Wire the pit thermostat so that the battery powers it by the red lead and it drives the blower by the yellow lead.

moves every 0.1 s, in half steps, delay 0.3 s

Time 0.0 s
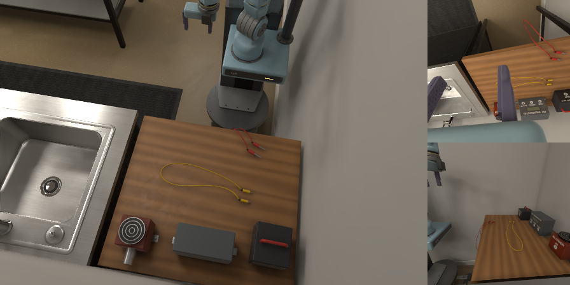C565 R499696448500600500599500484072e546649514

hold
B505500500
B517500500
B532500500
B544500500
B551500500
B551500500
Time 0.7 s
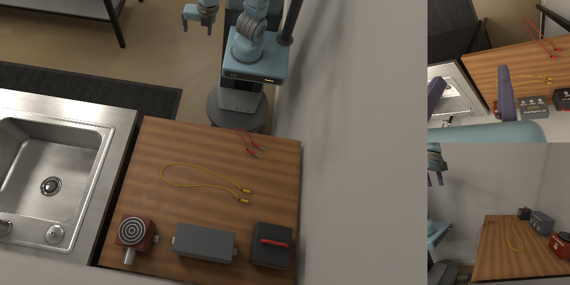C565 R498696446500600500599500484072e545649512

B545500500
B532500500
hold
hold
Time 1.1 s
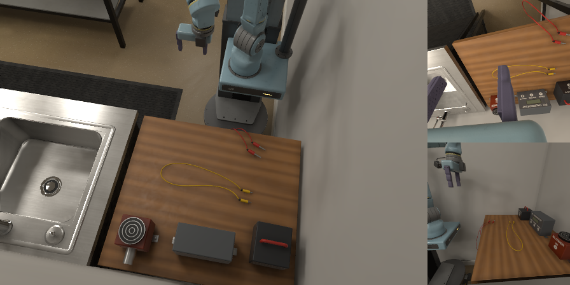C565 R495696424500600500599500484072e542649491

hold
hold
hold
hold
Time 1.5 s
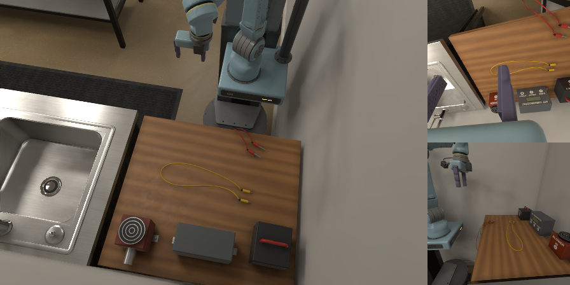C565 R493696417500600500599500484072e540649483

hold
R502506493503504500500
R505514485504508499497
R509526469509514497500
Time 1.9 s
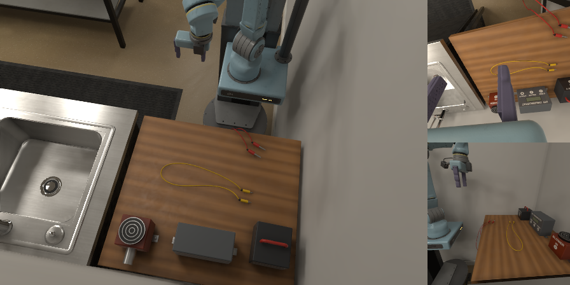C565 R493696417500600500599500484072e540649483

R514534456513522496495
R517544442516528496500
R518550438517532495497
R520554437517532492500
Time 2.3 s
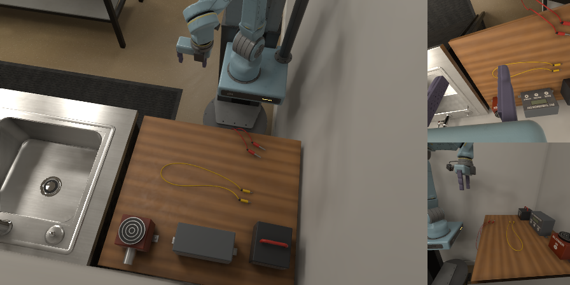C565 R495700412502600505597500475067e538649480

R521552435517532489497
R521552435517532489500
R521552432517534489496
R520550434514532489500
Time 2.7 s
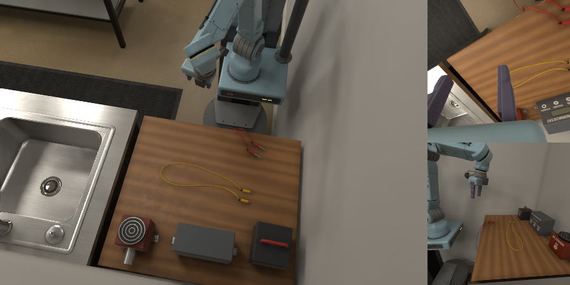C565 R499711399509598517588500453060e529652466

R522552434513532488497
R524552433513534485500
R522552431512534483497
R521552432510532485500
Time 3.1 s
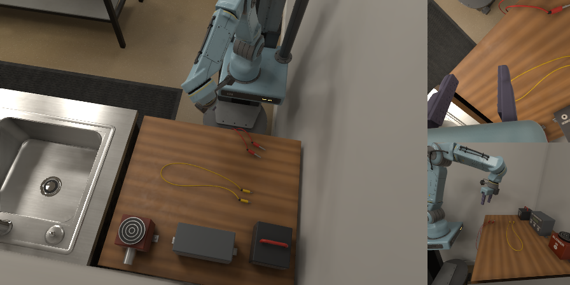C565 R504722384522594525574500433053e521658449

R521550432509532483496
R521550432509532483500
R522552431507534482497
R524550430506534480500
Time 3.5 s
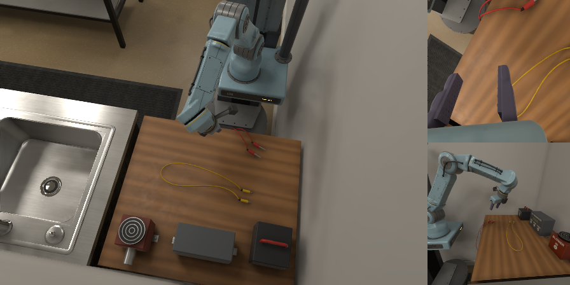C565 R510734369540588526555500416047e516668433

R522550431505532482497
R520552428505532482500
R521550430503534480496
R520550428500534480500
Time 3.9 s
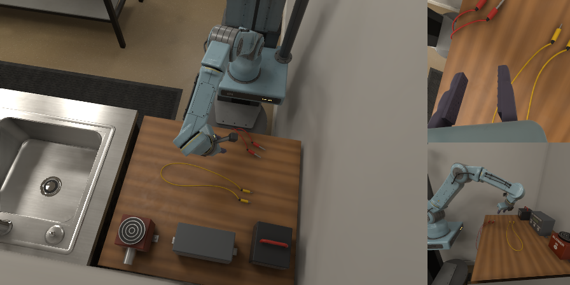C565 R514743356555581521535500406041e511680420

R520548428499532482497
R520548428499534482500
R520548428498534480500
R517542437496530482500
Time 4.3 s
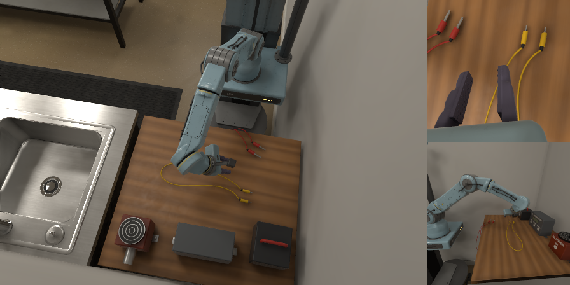C565 R519754341570571508511500401034e509692410

R514538445496526484497
R509524461496518490500
R506516475497512494500
R503506489
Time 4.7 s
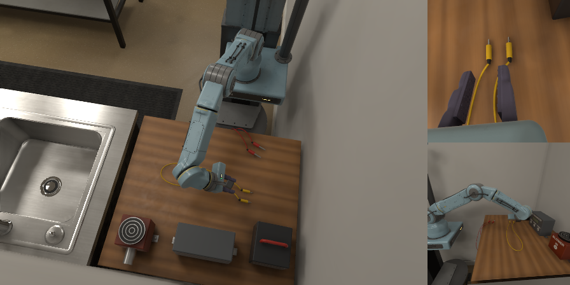C565 R524766324580559488484501401029e508704403

hold
hold
R507506499
R516516499499500501496
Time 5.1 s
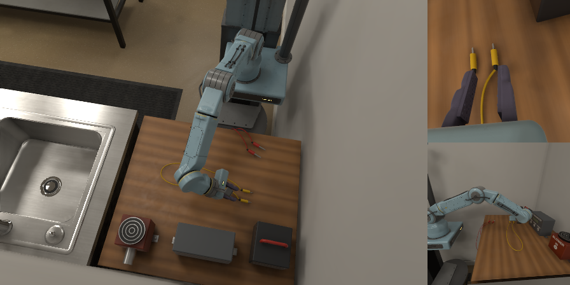C565 R526769319581556481477501403028e508709400

R527528496
R534536495
R530536496
R520530498
R511522497
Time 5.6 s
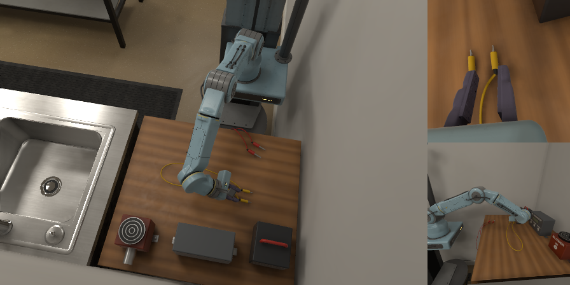C565 R529772319580556481477500403024e509709400

R507514499
hold
hold
R500500500500502500476
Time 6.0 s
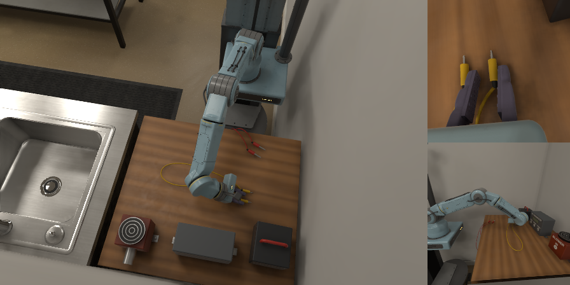C565 R534779318581556481477500403024e511712398

hold
hold
hold
hold
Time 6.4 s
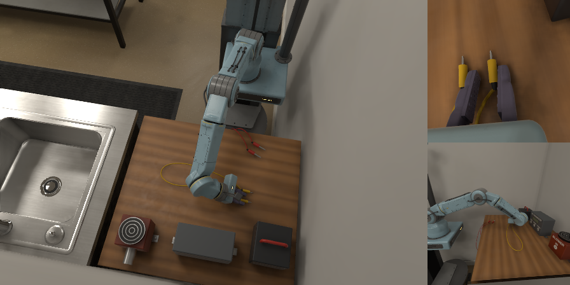C565 R534780318580556481477500403024e511712398

hold
hold
hold
R499492499500502500500
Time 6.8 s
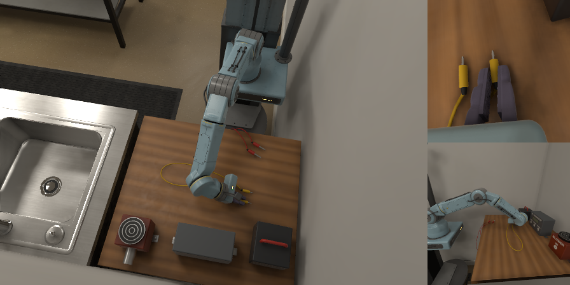C565 R534780318580556480476500403009e511712398

R499482499500508500500
R496468499500516500500
R489458497500524500500
R472460497500530500500
